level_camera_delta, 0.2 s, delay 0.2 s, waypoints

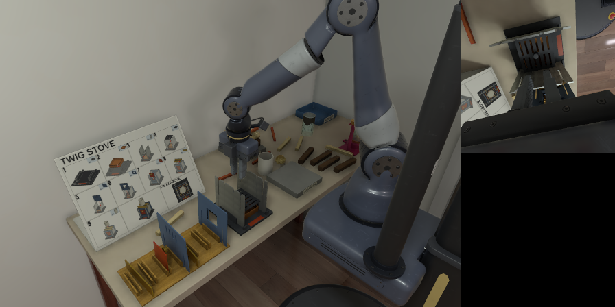R 19 578 801, 1 100 1, 73 1 -68, 20. Base. Camera 748, 0 54 84, 100 1 0

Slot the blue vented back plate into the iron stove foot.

R478497480503482497500 B501500500
